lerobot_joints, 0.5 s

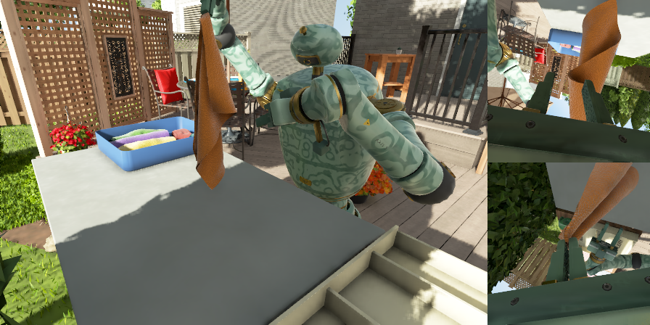R joints 155 14 -76 54 -106 115 92, 563 -40 1304, 45 46 -77, -83 -11 -55, 4. L joints 89 46 -36 94 164 -106 -10, 527 157 1065, -15 -90 -41, 99 -17 1, 40. Torso joints 151. Base. Camera 975 620 1232, -58 -72 -39, -78 62 1
{"right_j1.pos": 155.0, "right_j2.pos": 14.5, "right_j3.pos": -76.1, "right_j4.pos": 54.3, "right_j5.pos": -105.5, "right_j6.pos": 115.1, "right_j7.pos": 92.1, "right_grip.pos": 3, "left_j1.pos": 89.4, "left_j2.pos": 45.9, "left_j3.pos": -35.9, "left_j4.pos": 93.6, "left_j5.pos": 163.7, "left_j6.pos": -105.6, "left_j7.pos": -10.4, "left_grip.pos": 36, "t1.pos": 150.6, "forward.pos": 0.0, "left.pos": 0.0, "turn_left.pos": 0.0}

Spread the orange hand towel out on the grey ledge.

{"right_j1.pos": 157.5, "right_j2.pos": 12.2, "right_j3.pos": -79.8, "right_j4.pos": 51.4, "right_j5.pos": -105.6, "right_j6.pos": 116.7, "right_j7.pos": 71.6, "right_grip.pos": 3, "left_j1.pos": 88.5, "left_j2.pos": 44.8, "left_j3.pos": -36.0, "left_j4.pos": 94.7, "left_j5.pos": 161.5, "left_j6.pos": -104.0, "left_j7.pos": -10.7, "left_grip.pos": 36, "t1.pos": 150.7, "forward.pos": 0.0, "left.pos": -0.1, "turn_left.pos": 0.0}
